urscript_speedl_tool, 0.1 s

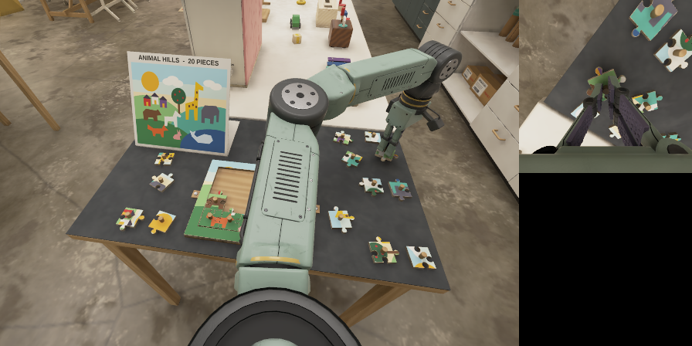R 375 482 520, 0 100 0, -83 0 -56, 8. Base. Camera 529, 0 75 66, 100 0 0

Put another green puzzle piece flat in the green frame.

speedl(in_tool([-0.033, 0.145, -0.070, 0.00, 0.00, -0.64]), a=5)
rq_move(255)
set_base([0.000, 0.000, 0.00])
